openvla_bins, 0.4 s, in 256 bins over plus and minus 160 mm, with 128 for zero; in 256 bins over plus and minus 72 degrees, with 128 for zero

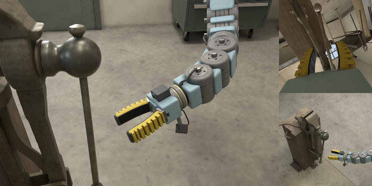R -35 81 598, -85 47 -24, 44 39 -81, 60. Base. Camera 977, 0 -80 -60

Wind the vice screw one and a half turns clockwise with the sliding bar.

129 129 130 128 128 128 166 128 128 128
